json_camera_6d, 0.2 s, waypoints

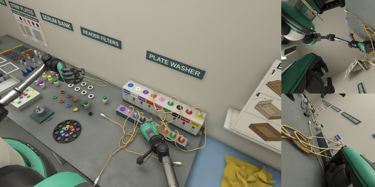R 21 199 856, -3 17 98, -51 -85 13, 0, tips 21 44 80, 17 47 124, 6 44 74, -10 40 66, -22 39 59. L -261 -86 738, 100 -5 1, -4 -71 71, 6, tips 17 -32 106, 18 -62 108, 6 -44 74, -10 -40 66, -21 -39 59. Base. Camera 754, 7 -71 -70
{"right": {"position": [0.021, 0.199, 0.856], "rotation": [-0.861, 0.495, -0.115, -0.508, -0.852, 0.129], "gripper": 0.000, "thumb": [0.021, 0.044, 0.080], "index": [0.017, 0.047, 0.124], "middle": [0.006, 0.044, 0.074], "ring": [-0.010, 0.040, 0.066], "little": [-0.022, 0.039, 0.059]}, "left": {"position": [-0.261, -0.086, 0.738], "rotation": [0.033, 0.706, 0.708, -0.042, -0.706, 0.707], "gripper": 0.006, "thumb": [0.017, -0.032, 0.106], "index": [0.018, -0.062, 0.108], "middle": [0.006, -0.044, 0.074], "ring": [-0.010, -0.040, 0.066], "little": [-0.021, -0.039, 0.059]}, "base": [0.000, 0.000, 0.000]}

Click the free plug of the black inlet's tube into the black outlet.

{"right": {"position": [0.029, 0.203, 0.853], "rotation": [-0.863, 0.494, -0.103, -0.504, -0.854, 0.130], "gripper": 0.000, "thumb": [0.021, 0.044, 0.080], "index": [0.017, 0.049, 0.125], "middle": [0.006, 0.044, 0.074], "ring": [-0.010, 0.040, 0.066], "little": [-0.022, 0.039, 0.059]}, "left": {"position": [-0.261, -0.087, 0.738], "rotation": [0.033, 0.706, 0.707, -0.042, -0.706, 0.707], "gripper": 0.006, "thumb": [0.018, -0.032, 0.106], "index": [0.018, -0.062, 0.107], "middle": [0.006, -0.044, 0.074], "ring": [-0.010, -0.039, 0.066], "little": [-0.021, -0.039, 0.059]}, "base": [0.000, 0.000, 0.000]}
